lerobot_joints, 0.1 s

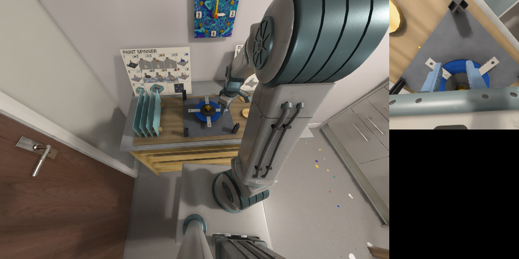R joints -23 12 -23 126 7 43 123, 438 16 128, 1 0 -100, -80 60 -1, 41. Torso joints 515. Base. Camera -9 154 660, 51 3 -86, 5 -100 0
{"j1.pos": -23.2, "j2.pos": 11.8, "j3.pos": -22.7, "j4.pos": 125.9, "j5.pos": 6.5, "j6.pos": 43.0, "j7.pos": 123.2, "grip.pos": 38, "t1.pos": 514.9, "forward.pos": 0.0, "left.pos": 0.0, "turn_left.pos": 0.0}

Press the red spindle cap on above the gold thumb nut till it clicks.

{"j1.pos": -19.6, "j2.pos": 10.3, "j3.pos": -22.3, "j4.pos": 127.8, "j5.pos": 5.6, "j6.pos": 42.9, "j7.pos": 110.6, "grip.pos": 38, "t1.pos": 514.9, "forward.pos": 0.0, "left.pos": 0.0, "turn_left.pos": 0.0}
